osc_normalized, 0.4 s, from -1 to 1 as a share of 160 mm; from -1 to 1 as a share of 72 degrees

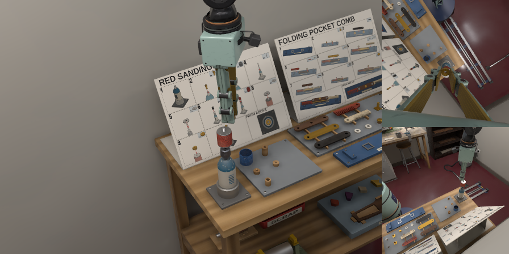R 700 -362 287, -1 1 -100, 69 73 -1, 26. Camera 1191 562 994, -31 -75 -58, -89 44 -10

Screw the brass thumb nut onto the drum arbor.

[0.063, -0.025, -0.041, 0.001, 0.008, 0.009, 0.81]
